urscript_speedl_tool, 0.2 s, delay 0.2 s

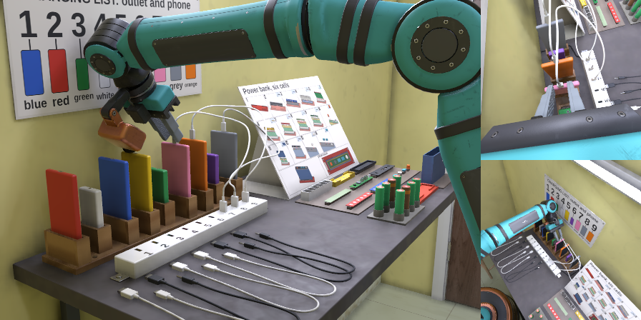R -145 196 1045, 36 79 50, 81 0 -59, 25. Base. Camera 384, 0 23 97, 100 1 0

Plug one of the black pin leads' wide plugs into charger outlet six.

speedl(in_tool([-0.016, 0.120, -0.114, -0.03, -0.70, 0.06]), a=5)
rq_move(198)
set_base([0.000, 0.000, 0.00])
